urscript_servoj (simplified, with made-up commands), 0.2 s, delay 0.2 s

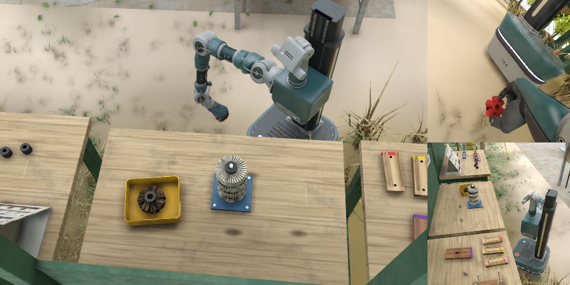R joints 34 85 -107 92 -47 40 30, 118 -398 127, 0 -2 -100, -44 90 -2, 21, tips 15 21 124, 15 70 125, 7 45 63, -10 42 56, -22 41 51. Torso joints 177. Base. Camera 1092 597 2329, -33 -36 -87, -68 73 -5
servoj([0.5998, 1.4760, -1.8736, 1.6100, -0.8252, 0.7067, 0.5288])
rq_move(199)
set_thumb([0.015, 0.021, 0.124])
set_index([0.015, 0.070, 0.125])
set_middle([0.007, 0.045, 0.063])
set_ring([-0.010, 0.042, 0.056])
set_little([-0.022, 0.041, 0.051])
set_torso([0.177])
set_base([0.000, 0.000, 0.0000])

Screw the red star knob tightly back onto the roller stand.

servoj([0.6361, 1.4850, -1.9072, 1.6227, -0.8289, 0.7065, 0.5345])
rq_move(239)
set_thumb([0.017, 0.043, 0.119])
set_index([0.018, 0.049, 0.119])
set_ring([-0.011, 0.042, 0.056])
set_little([-0.021, 0.041, 0.051])
set_torso([0.224])
